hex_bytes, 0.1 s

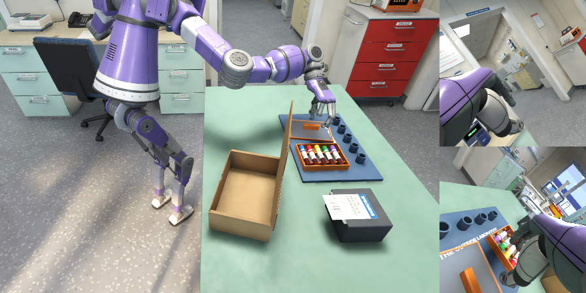R 349 526 759, -10 97 -22, 39 -16 -90, 54, tips 15 16 124, 23 85 125, 6 83 125, -10 40 66. L -265 383 1672, 31 82 48, -45 57 -69, 16, tips 15 -25 124, 15 -68 125, 6 -43 75, -10 -40 66. Base. Camera 626, 0 65 76, 100 0 0

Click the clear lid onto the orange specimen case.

82476D8088B18709C89F58007EA8018007BE8028007D7800800800800800800800800800800D68800800800800800800800800800800800800800800800
